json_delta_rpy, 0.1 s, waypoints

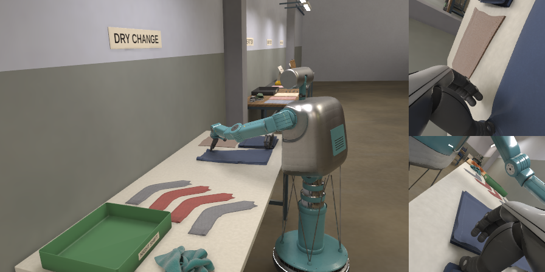R 425 -168 834, -12 29 -95, -17 94 31, 38, tips 16 21 124, 21 74 125, 4 75 125. L 743 100 834, 37 16 -92, -50 86 -5, 41, tips 15 -19 124, 21 -74 126, 4 -75 125. Base. Camera -788 1735 1539, 68 -69 -26, -72 -69 -5

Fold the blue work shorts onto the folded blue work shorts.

{"right": {"position": {"x": 7.9, "y": -16.0, "z": 4.0}, "rotation": {"roll": -0.3, "pitch": -0.2, "yaw": 0.0}, "grip": 0.42, "thumb": {"thumb_x": -0.8, "thumb_y": -2.1, "thumb_z": 0.1}, "index": {"index_x": 0.1, "index_y": 0.3, "index_z": -0.3}, "middle": {"middle_x": 0.0, "middle_y": 0.1, "middle_z": 0.0}}, "left": {"position": {"x": -7.3, "y": -8.3, "z": 12.3}, "rotation": {"roll": 0.2, "pitch": -0.7, "yaw": -0.1}, "thumb": {"thumb_x": 0.2, "thumb_y": -0.1, "thumb_z": 0.0}, "index": {"index_x": 0.0, "index_y": -0.2, "index_z": 0.0}, "middle": {"middle_x": -0.1, "middle_y": -0.4, "middle_z": -0.3}}, "base": {"forward": 0.0, "left": 0.1, "turn_left": 0.0}}
